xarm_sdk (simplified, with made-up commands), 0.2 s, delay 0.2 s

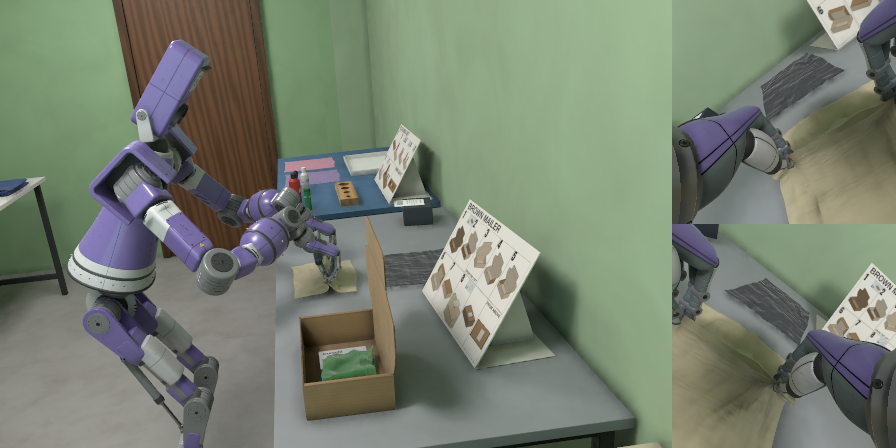R 537 -93 50, 1 0 -100, 100 2 1, 0, tips 17 40 125, 23 51 126, 8 48 126, -13 47 121. L 539 79 49, 2 0 -100, -100 -3 -2, 0, tips 16 -40 125, 23 -51 126, 8 -49 126, -13 -47 122. Base. Camera 492 -1744 779, 5 94 -33, 99 -8 -9
right.set_servo_cartesian([536.8, -93.3, 49.7, 179.2, -0.1, 91.3])
right.set_gripper_position(0)
right.move_thumb(17.2, 39.8, 125.2)
right.move_index(22.5, 51.5, 126.0)
right.move_middle(7.6, 48.0, 126.2)
right.move_ring(-12.6, 47.0, 121.5)
left.set_servo_cartesian([538.8, 79.2, 48.9, -179.0, 0.2, -88.4])
left.set_gripper_position(0)
left.move_thumb(16.4, -40.2, 124.9)
left.move_index(22.5, -51.2, 125.7)
left.move_middle(8.0, -48.6, 126.2)
left.move_ring(-12.8, -47.4, 122.1)
base.move(0.0, 0.0, 0.0)

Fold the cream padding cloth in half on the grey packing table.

right.set_servo_cartesian([540.1, -93.8, 86.2, 176.2, -0.2, 91.3])
right.move_thumb(19.2, 73.8, 108.4)
right.move_index(19.2, 32.8, 116.5)
right.move_middle(4.7, 37.1, 120.1)
right.move_ring(-12.5, 46.6, 121.2)
left.set_servo_cartesian([541.9, 78.7, 85.6, -176.2, 0.2, -88.4])
left.move_thumb(18.6, -73.3, 108.2)
left.move_index(19.3, -33.3, 117.3)
left.move_middle(4.7, -37.8, 120.0)
left.move_ring(-12.8, -47.8, 122.1)
base.move(0.0, -0.2, 0.0)
